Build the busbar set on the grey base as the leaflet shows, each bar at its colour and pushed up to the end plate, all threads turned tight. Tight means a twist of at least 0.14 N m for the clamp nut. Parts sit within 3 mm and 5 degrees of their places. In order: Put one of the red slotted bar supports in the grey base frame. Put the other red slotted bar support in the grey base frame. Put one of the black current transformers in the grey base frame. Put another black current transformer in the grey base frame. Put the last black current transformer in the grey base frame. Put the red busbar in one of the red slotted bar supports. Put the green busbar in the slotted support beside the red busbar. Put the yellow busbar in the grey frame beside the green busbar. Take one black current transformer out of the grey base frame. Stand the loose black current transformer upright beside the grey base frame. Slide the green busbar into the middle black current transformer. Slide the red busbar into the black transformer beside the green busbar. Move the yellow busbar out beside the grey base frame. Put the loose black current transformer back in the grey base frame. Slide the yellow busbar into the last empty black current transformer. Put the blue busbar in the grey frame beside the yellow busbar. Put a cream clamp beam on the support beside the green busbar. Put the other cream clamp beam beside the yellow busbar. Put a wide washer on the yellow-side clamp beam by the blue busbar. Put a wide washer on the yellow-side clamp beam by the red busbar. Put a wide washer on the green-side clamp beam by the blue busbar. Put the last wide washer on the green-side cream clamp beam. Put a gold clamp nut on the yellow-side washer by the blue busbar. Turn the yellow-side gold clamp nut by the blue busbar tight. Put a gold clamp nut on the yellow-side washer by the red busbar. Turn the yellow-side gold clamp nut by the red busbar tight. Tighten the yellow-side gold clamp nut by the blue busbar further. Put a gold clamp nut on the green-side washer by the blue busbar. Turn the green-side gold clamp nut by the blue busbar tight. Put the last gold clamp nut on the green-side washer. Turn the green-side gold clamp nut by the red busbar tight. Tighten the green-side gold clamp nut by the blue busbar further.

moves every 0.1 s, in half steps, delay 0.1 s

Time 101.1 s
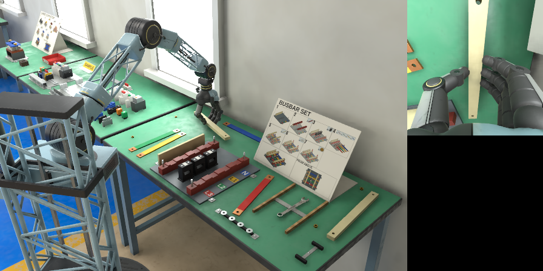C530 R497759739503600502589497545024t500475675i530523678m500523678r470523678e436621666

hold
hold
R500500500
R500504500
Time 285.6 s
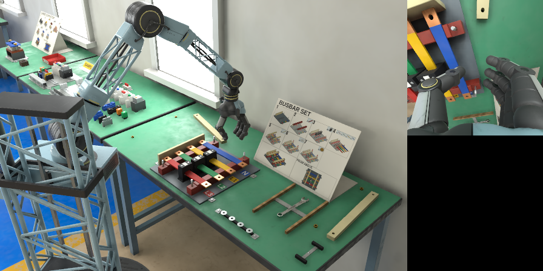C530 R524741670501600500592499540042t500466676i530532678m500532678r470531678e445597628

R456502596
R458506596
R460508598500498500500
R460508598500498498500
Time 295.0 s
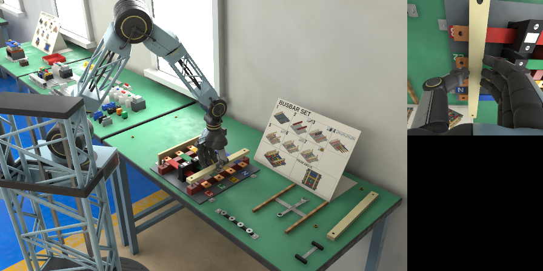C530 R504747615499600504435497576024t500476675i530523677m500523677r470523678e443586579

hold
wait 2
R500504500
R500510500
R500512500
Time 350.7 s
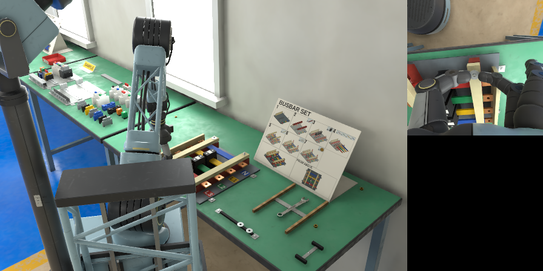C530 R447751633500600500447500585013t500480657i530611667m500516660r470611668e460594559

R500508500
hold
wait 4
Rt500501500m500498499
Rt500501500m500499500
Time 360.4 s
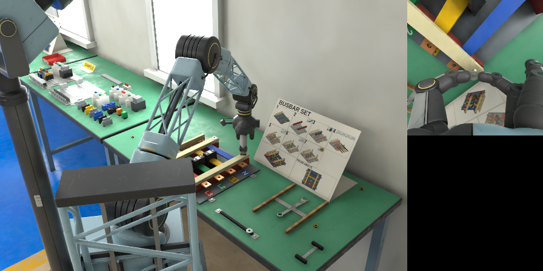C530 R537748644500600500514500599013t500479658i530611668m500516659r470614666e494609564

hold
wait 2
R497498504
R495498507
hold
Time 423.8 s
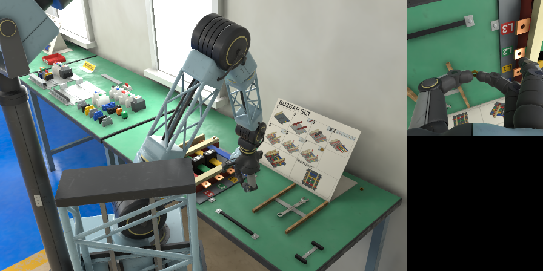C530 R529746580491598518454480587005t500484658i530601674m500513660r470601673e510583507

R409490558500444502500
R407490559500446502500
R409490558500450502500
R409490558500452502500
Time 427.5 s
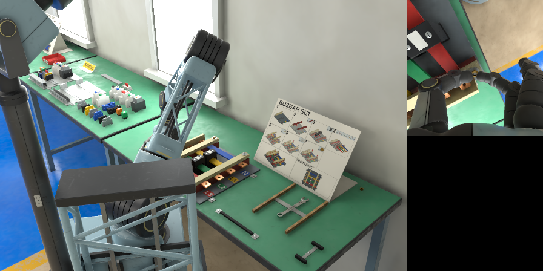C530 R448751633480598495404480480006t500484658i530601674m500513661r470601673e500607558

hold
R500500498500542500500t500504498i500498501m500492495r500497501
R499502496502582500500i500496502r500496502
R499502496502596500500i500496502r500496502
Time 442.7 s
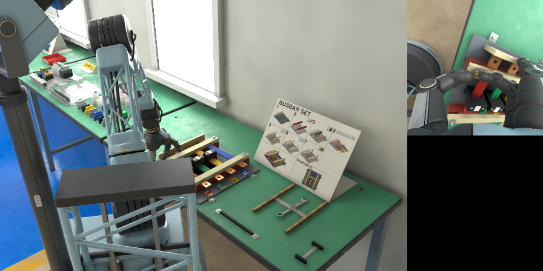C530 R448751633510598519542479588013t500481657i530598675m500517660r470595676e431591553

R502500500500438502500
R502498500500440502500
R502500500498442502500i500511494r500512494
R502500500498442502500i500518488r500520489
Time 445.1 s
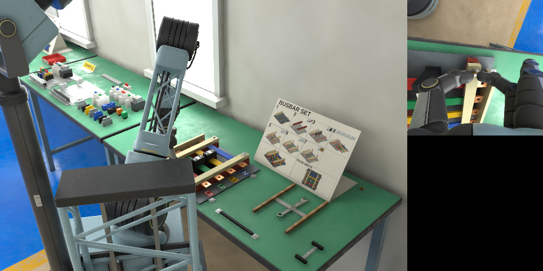C530 R448751633486598516434479572006t500484658i530607671m500513660r470612667e479594554

R499502496498566498500i500503498r500492505
R499502496498564498500i500504497m500489494r500492505
R499502496500562500500r500492504
R499502496500562498500r500491504
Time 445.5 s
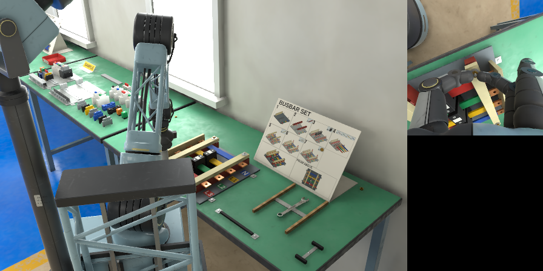C530 R448751633496598520481479596006t500485658i530603673m500514661r470601673e458589553

R499502496500562498500
R499502496500562498500
R499502496500562500500
R501504496500562500500
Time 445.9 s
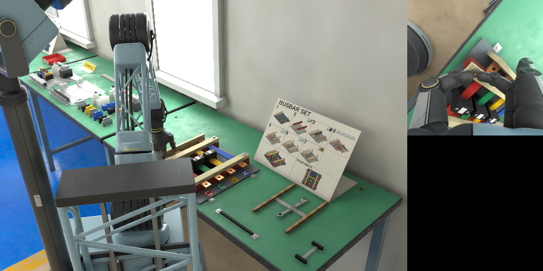C530 R448751633504598520520479596006t500485658i530602674m500514661r470595676e445589553

R501504496500562498500
R499504496498568498500
R499504496498574498500
R499504496500578498500
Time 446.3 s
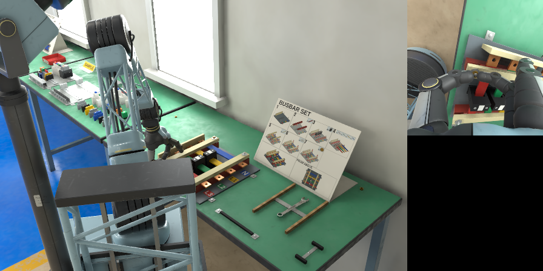C530 R448751633512598516563480575006t500485658i530602674m500514661r470595676e430591553

R501504496500588498500
R502504498500592498500
R500504498500564498500
hold
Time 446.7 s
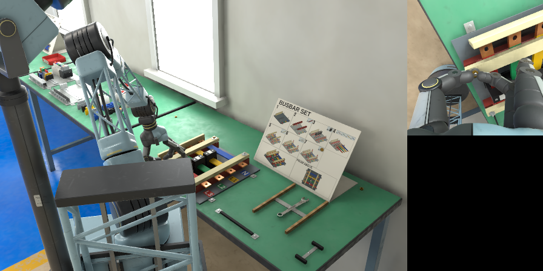C530 R448751633520598505595480522006t500485657i530602674m500514661r470595676e411599555

hold
hold
R499502496500504500500t500502499i500503498m500493497
R499502496500502500500t500501500i500501500m500499500
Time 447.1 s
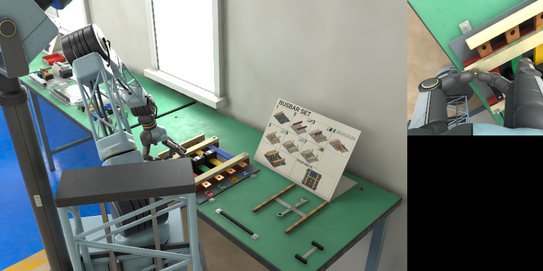C530 R448751633520598504596480520006t500485657i530602674m500514661r470595676e410599555

R501504496500466500500t500499500m500501500
R501504494500424500500i500501499
R501502496500410500500t500498500m500501500
R500500498500414502500t500498500m500501500
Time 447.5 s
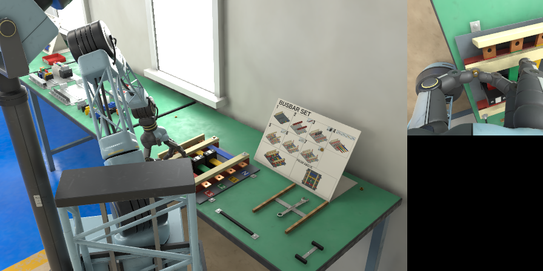C530 R448752633518598511583479552008t500484658i530602674m500515660r470595676e415596554

R500500500500422502500t500497500i500505497m500502500r500505498
R502500500500430502500t500498500
R500500500500434502500m500501500
R502500500500438502500r500502499
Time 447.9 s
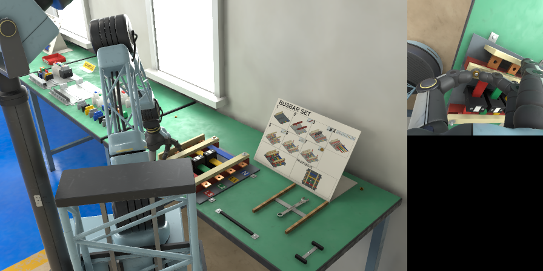C530 R448752633509598518542479588012t500482658i530606672m500517660r470599674e432591553

R504498499500440502500
R502498500500440502500
R502500500500442502500i500509494r500512493
R502500500500442502500i500513490m500499500r500516490
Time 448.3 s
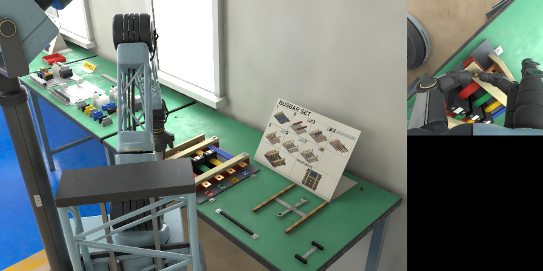C530 R448752633500598521498479598013t500481657i530607671m500518660r470600673e448589553

R502500500500440502500i500514489r500516490
R502500500500440502500i500509492r500512491
R502500500498438500500i500509492r500509493
R502500502498434500500i500509492r500507495
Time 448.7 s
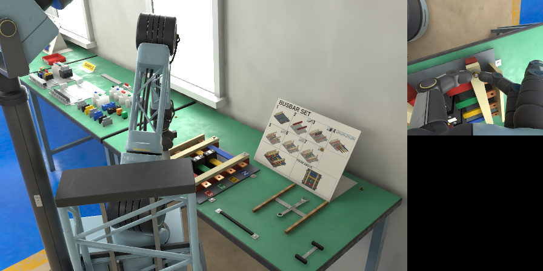C530 R448752633490598518450480584012t500481657i530618663m500517660r470620660e468591553

R502500502500428502500
R502500502500424502500i500505496
R502500502500416502500i500504496
R500502502498408502500t500502501i500502498m500498500
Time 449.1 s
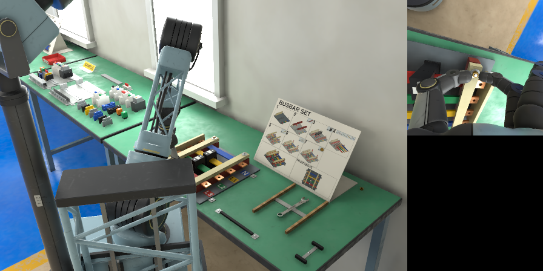C530 R448751633483598511416480551012t500481657i530623658m500517660r470624657e481595554

R502502504498404502500t500504501m500495500
R501500504500408502500t500505500m500495500
R500500502500438500500t500505500m500495500
Rt500501499m500498499
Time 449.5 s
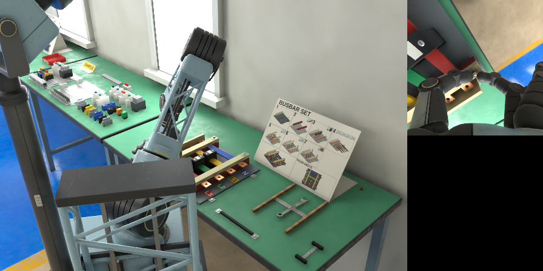C530 R448752633480598498403480487006t500484659i530625657m500514661r470624657e498605557

R498502498500532500500t500502498i500495504m500494496r500496503
R498502496500576500500t500504496i500493506m500491494r500493506
R498502496500596500500i500493506m500490494r500492506
R499502496500598500500t500506497i500492506m500490495r500492506
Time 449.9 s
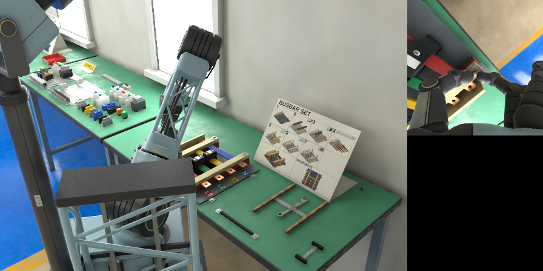C530 R448752633480598504403480517006t500484658i530620661m500513660r470620661e495603556

R499500496500592500500i500492506r500492506
R499500496500586500500i500492506r500492505
R499502496500580500500i500492505r500492505
R499502496500572498500i500492505r500492505
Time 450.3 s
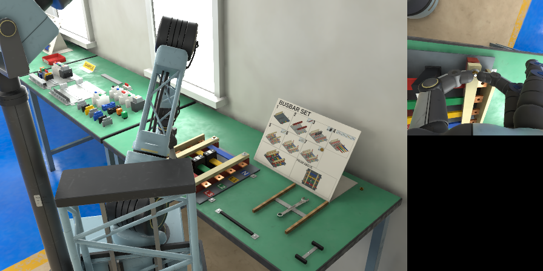C530 R448752633486598516434479572006t500485658i530611668m500514660r470609668e479594554

R499502496498566498500i500492505m500489494r500492505
R499502496498564500500i500492505r500492505
R499502496500562500500i500494503r500493504
R499502496500562498500
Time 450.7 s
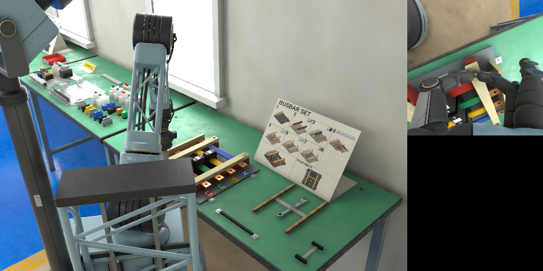C530 R448752633494598520476479595006t500485658i530601674m500514660r470600674e462590553

R499502496500562498500
R499502496500562498500i500497501r500499500
R499502496500562498500
R499504496500562500500
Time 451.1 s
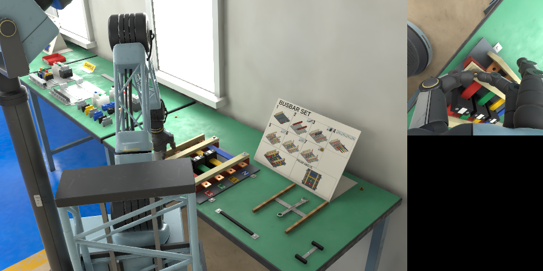C530 R448751633504598520520479596006t500485658i530597675m500514661r470596676e445589553

R500504498500562500500i500498501r500498501
R500504498500568498500e426516504
R500504498498574498500
R502504498500580500500
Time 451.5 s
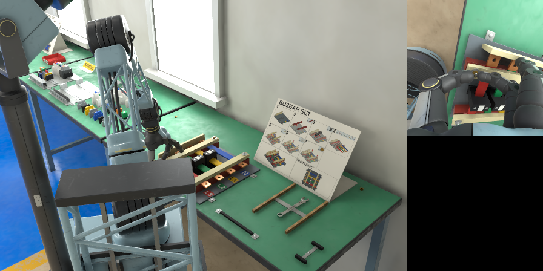C530 R448751633513598516562479576006t500485658i530595676m500514661r470595676e430591553

R502504498500588498500
R502504498500592498500
R500504498500564498500
hold
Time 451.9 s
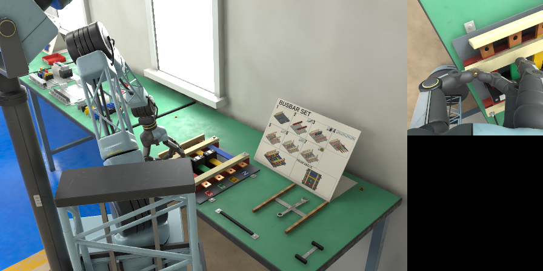C530 R448751633519598505595480525006t500485658i530594677m500514660r470595677e414597555

hold
R501502496500502500500
hold
Rt500504498m500491495
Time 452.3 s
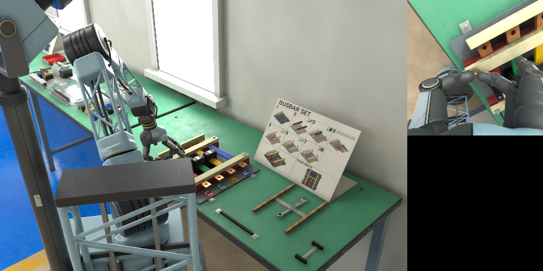C530 R448751633520598504596480520006t500485658i530594677m500514660r470595677e411599555

R501502496500504500500t500501499m500496498
R501504496500502500500t500499500m500501500
R501504496500468500500
R499502496500428500500t500499500
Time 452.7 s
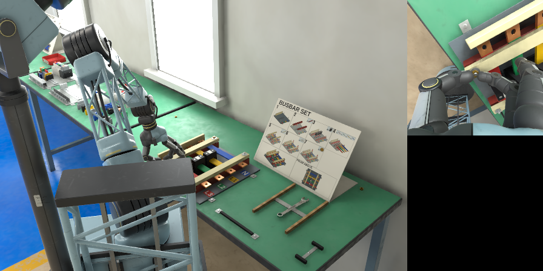C530 R448752633520598505594480528007t500485658i530594677m500515660r470595677e413598555

R502500498502412500500t500498500m500501501
R500500500502414502500t500497500m500502500
R500500500500420502500
R502500498500430502500m500502500
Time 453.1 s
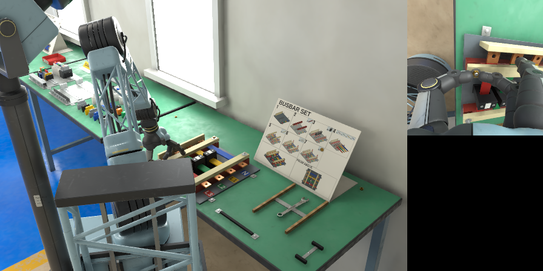C530 R448752633513598516559479578012t500482658i530595676m500518660r470595677e428592553

R502500498500436502500
R502500500500438500500m500500501
R502500502500438500500m500499500
R502500500500440502500
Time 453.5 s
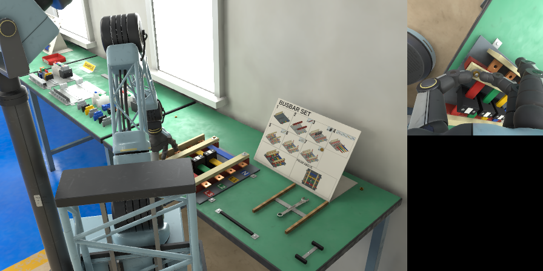C530 R448752633504598521516479596013t500482657i530595676m500518661r470595677e443589553

R502500500498442502500
R502500500498442502500
R502500500498440502500
R504500499500440502500
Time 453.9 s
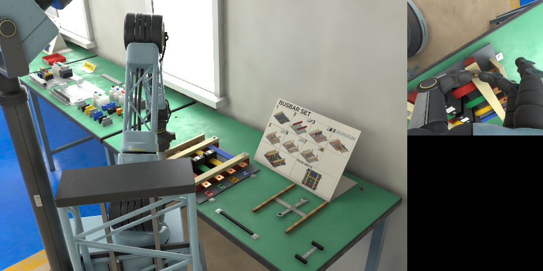C530 R448752633496598520478480595013t500482657i530595676m500518661r470595677e456589553

R502500502500438502500i500512494r500512493
R500500502500434502500i500519490r500517491
R502500502498430502500t500499500i500519489r500517490
R504500501498424502500i500513491r500516489
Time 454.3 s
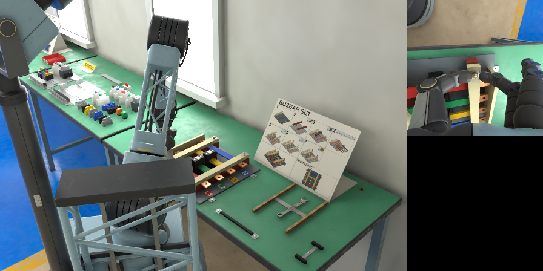C530 R448752633487598516436480574013t500482658i530610669m500518661r470608670e473592553

R502500502500416502500i500507494r500512491
R500500502500408502500t500501500i500509492m500498499r500511491
R500500502500404502500t500505500m500494499
R501502504500406500500m500495500
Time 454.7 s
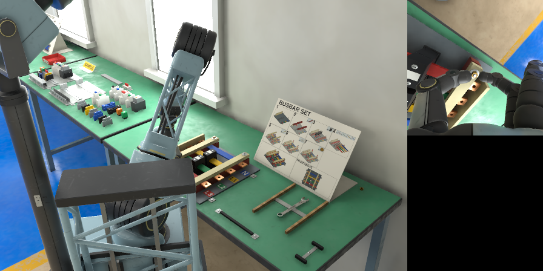C530 R448752633480598504404480520012t500481658i530617663m500517660r470623659e491600555

R500502502500434500500t500504500m500495500
R498500500498472500500t500499500m500499500
R498500498498528500500t500501498i500503497m500496497r500501499
R498502498500574500500t500504497i500499501m500493495r500497503
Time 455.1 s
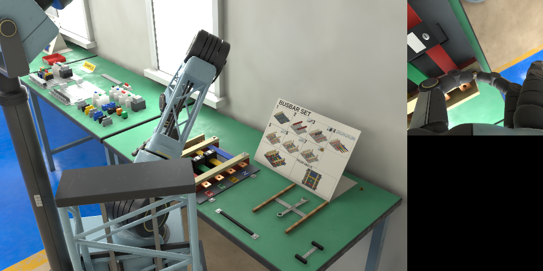C530 R448752633480598498403480490006t500483658i530620661m500513660r470622659e499606558

R499500496500594500500t500505497i500495504m500491495r500493506
R499500496500598500500i500493505r500491507
R499500496500592500500t500506497i500493505r500491507
R499500496500584498500i500492505r500493505
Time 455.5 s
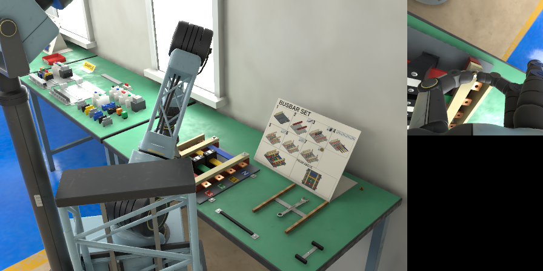C530 R448752633482598510415479548006t500484657i530613666m500513660r470615666e489599555

R499502496500580498500i500492505r500495503
R499502496500574498500i500492505m500490495r500497502
R499502496500566500500i500492504r500496502
R499502496500562500500i500494503r500495503
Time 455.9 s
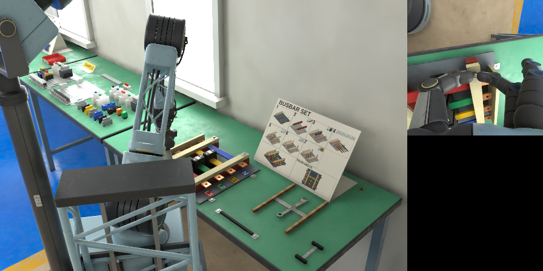C530 R448752633490598518454479586006t500484657i530605672m500514660r470608670e470592553

R499502496500562498500i500495502
R499502496498560498500i500495502r500495503
R499502496498560498500
R499502496500560498500
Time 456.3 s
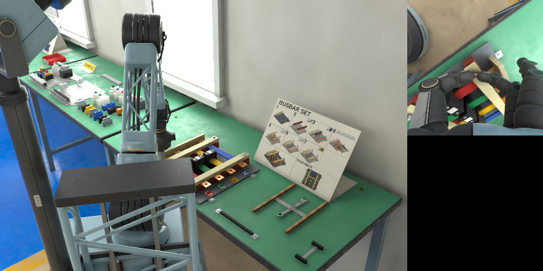C530 R448752633499598520497480598006t500485657i530597675m500514660r470603673e454589553

R499502496500562498500
R499502496500562500500
R499504496500562500500
R499504496500566498500t500504498i500498501
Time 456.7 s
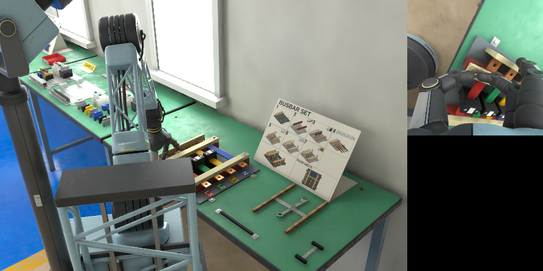C530 R448752633508598519540479589006t500485657i530596675m500514660r470601674e438590553

R499504496498574498500
R499504496498578498500
R502504498500586498500
R502504498500594498500
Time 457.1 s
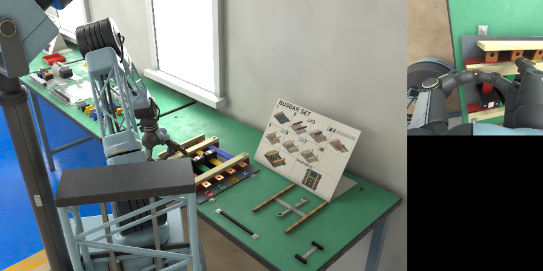C530 R448752633517598510585480548006t500485657i530594676m500514660r470601674e417595554

R500504498500566498500
R499504496500528498500
hold
hold
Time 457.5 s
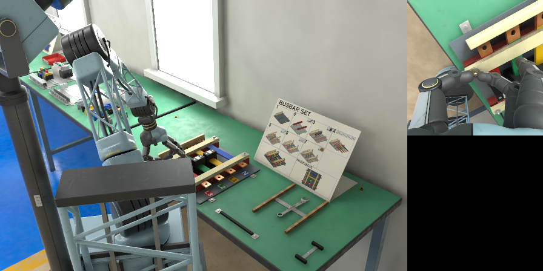C530 R448752633520598504596480520006t500485657i530594676m500514660r470601674e410599555

R499504496500504500500t500503499m500490495
R499504496500500500500t500501499m500496498
R499504496500464500500t500499500m500500501
R501504494498424500500m500501500
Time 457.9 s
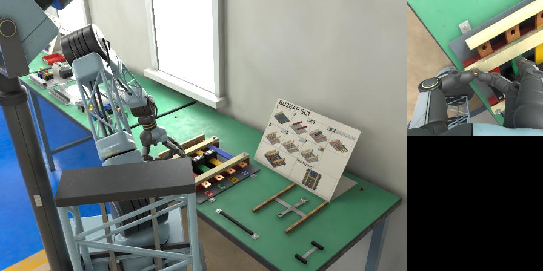C530 R448752633520598506594479529006t500485657i530594676m500515660r470601674e412598555

R501504496500410500500
R500504498500414500500t500498500m500501500
R498500498500420502500t500497500m500502500
R500500500500428502500
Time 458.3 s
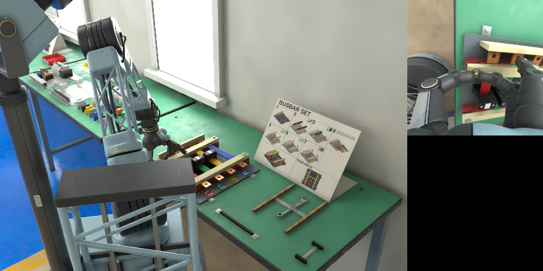C530 R448752633514598515564479574010t500484657i530594676m500517660r470601674e423593554

R500500500500434502500
R500502500500436502500
R502500500500440502500
R504500499498442502500
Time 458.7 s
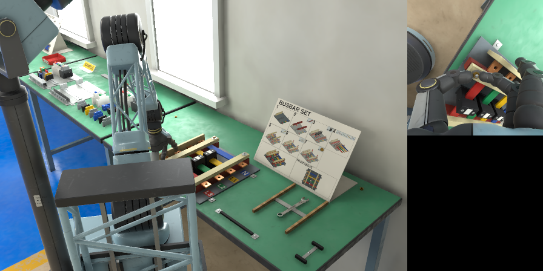C530 R448752633504598521515479597012t500482657i530594676m500518660r470601674e443589553

R502500500498440500500
R504500499500440502500
R504500499500440502500
R504500501500440502500i500502499r500502499
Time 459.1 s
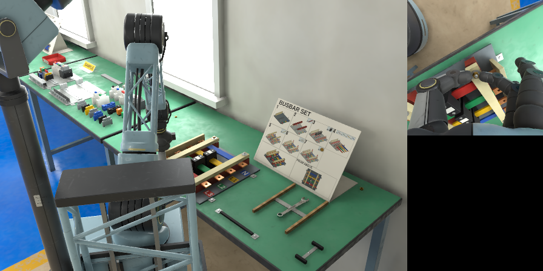C530 R448752633496598520477479595013t500482657i530594676m500518660r470601674e456589553

R500500502500438502500i500507497r500506497
R500500502500434502500i500515492r500513492
R502500502500430502500t500499501i500519489m500499500
R502500502498424502500i500518488r500507495e596534506
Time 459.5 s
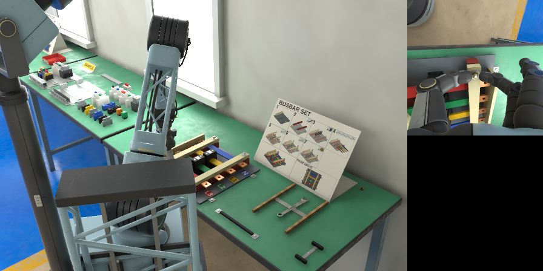C530 R448752633487598516435480573013t500481657i530605671m500518660r470610669e473592554

R502500502498414502500i500514489r500511491
R502500504500408502500t500502501i500511491m500498500r500511490
R501500504500404502500t500505501m500495500
R500502502500408500500t500505500m500495500
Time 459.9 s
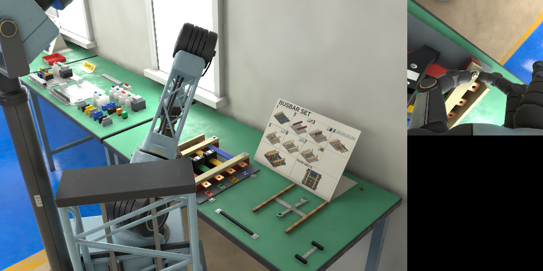C530 R448752633480598502403480509010t500482658i530624658m500515660r470619662e496603556

R500502502500438500500t500500499m500495500
Rt500500499m500498499
R498502498500532500500t500502498i500497502m500495497r500504496
R499502496498578500500i500495504r500503498
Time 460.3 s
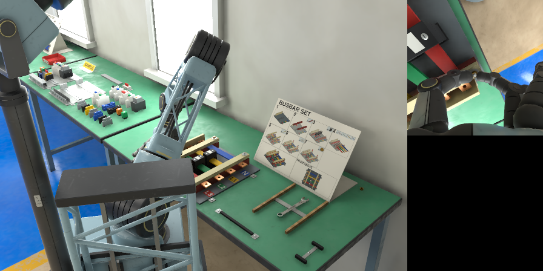C530 R448752633480598497403480485006t500483658i530625657m500513660r470619662e500608558

R499502496500598500500t500503499i500495504m500495497r500502498
R498502496500600500500t500504499i500497503m500493497r500501499
R498502496500594500500i500496503m500492496r500499501
R500502498500584500500t500505498i500495504r500495504
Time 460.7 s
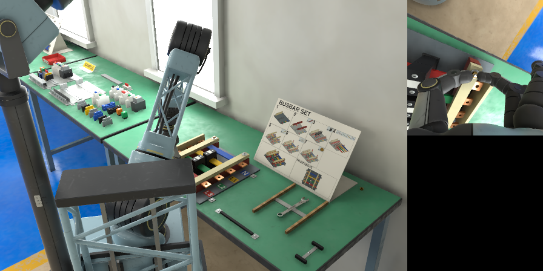C530 R448752633483598512421479557007t500483658i530619662m500514660r470620661e483596554

R500502498500576498500i500494504m500490495r500496503
R500502498500570498500
R500502498500566498500t500506497i500496503m500488494r500497502
R500502498500562500500i500497503m500487493r500496503
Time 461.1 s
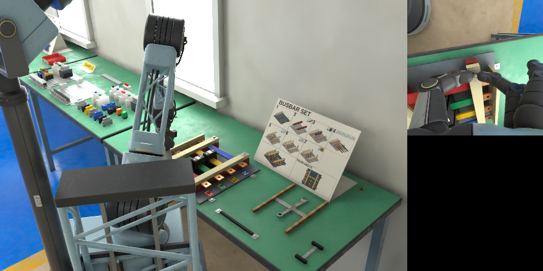C530 R448752633492598519461479590007t500484658i530613666m500515661r470615665e466591553

R502502498500560500500
R502502498500560498500t500507496i500497502m500486492r500496503
R502504498498560498500
R499504496498560498500t500507496i500498501m500485491
